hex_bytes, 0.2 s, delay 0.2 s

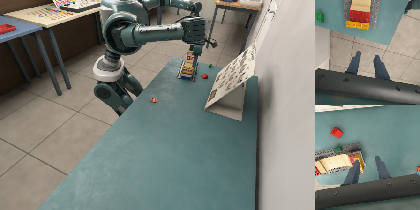R 245 486 940, -1 100 2, -27 2 -96, 38. L 266 476 1293, -1 100 0, -93 -1 37, 33. Base. Camera 632, 4 66 75, 100 -5 0

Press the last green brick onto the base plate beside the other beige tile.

7A4A477B87F7805801A668835DB88E8117F6844B30800800800
